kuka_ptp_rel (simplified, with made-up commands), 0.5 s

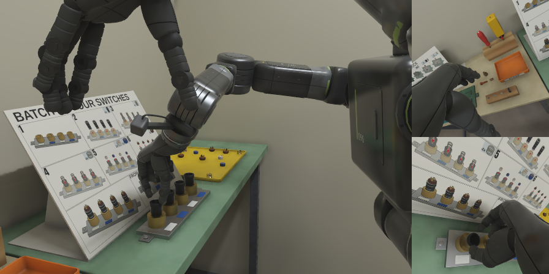R joints 105 -1 -99 83 68 -100 120, 518 50 77, 0 0 -100, 80 -61 0, 17, tips 15 25 124, 15 69 125, 6 44 71, -10 40 63, -21 39 57. L joints 108 71 -56 107 85 -102 33, 439 371 311, 0 0 -100, -100 0 0, 96, tips 15 12 123, 21 -106 124, 4 -106 125, -13 -107 122, -28 -104 102. Torso joints 215. Base. Camera 325 672 343, 13 -97 -22, -99 -13 -2

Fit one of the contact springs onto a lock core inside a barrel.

R: PTP_REL {A1 2.45, A2 0.21, A3 2.61, A4 -0.48, A5 1.67, A6 -2.26, A7 -2.03}
R: GRIP(16.5)
R: SET_middle({middle_x -0.4, middle_y -0.2, middle_z 3.4})
R: SET_ring({ring_x 0.0, ring_y 0.5, ring_z 2.0})
R: SET_little({little_x -0.2, little_y 0.0, little_z 2.2})
